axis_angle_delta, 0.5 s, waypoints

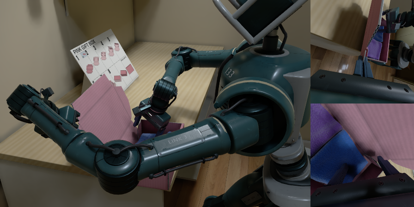R 411 -33 848, 40 -13 -91, 85 -31 42, 88. L 503 233 966, -29 -55 -78, -91 -10 40, 2. Base. Camera 42 874 1441, 31 -84 -44, -94 -33 -2

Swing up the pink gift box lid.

right position: -1.8 0.4 4.6; rotation: -0.31 -0.69 0.65 0.4; gripper: 7.4
left position: 0.0 0.0 0.0; gripper: 0.0
base: 0.0 0.0 0.0
